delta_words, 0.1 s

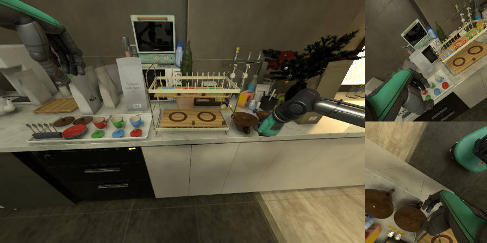R 357 327 444, 6 39 92, -3 92 -39, 23, tips 15 28 124, 24 66 125, 6 66 125, -10 40 66, -21 39 60. L -249 72 283, -1 99 17, -1 17 -99, 30, tips 15 -24 125, 21 -69 125, 4 -69 125, -12 -70 122, -27 -72 109. Base. Head 0 30. Camera 471, 0 59 81, 100 0 0

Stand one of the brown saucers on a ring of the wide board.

R right 11 down 3 away 1 tipaway 1 cw 7 tipleft 1 open 1t500499500i500500500m500500500r500500500l500500500 L right 0 open 1t500500500i500500500m500500499r500500500l499500500 B500500500 E500500
